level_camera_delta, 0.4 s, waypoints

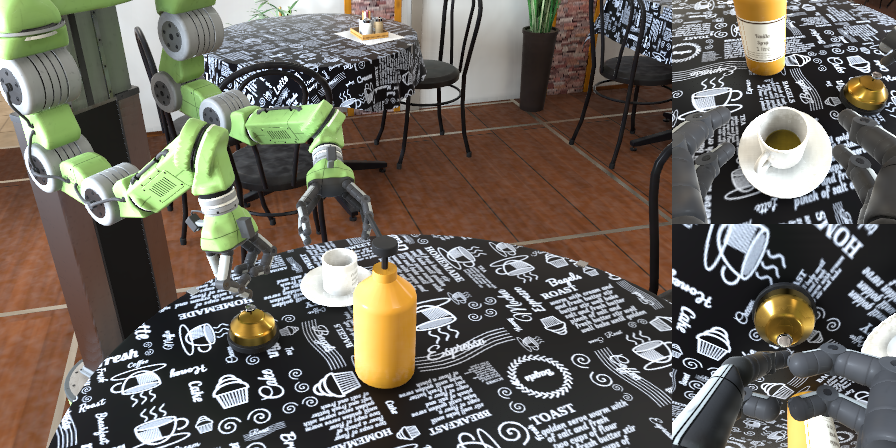R -170 634 895, 19 97 -14, 56 1 83, 0, tips 0 0 146, 18 12 108, -18 11 108, -18 -11 109. L -21 621 1060, 9 53 -84, -99 0 -10, 94, tips 19 55 146, 18 -55 147, -18 -55 146, -18 55 147. Camera 1491, -2 50 87, 100 4 0

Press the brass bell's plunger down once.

R501524500500500500500t500499501i500501501m500500501r500500501 L498457519500500500501t500500500i500499500m500500500r500500500
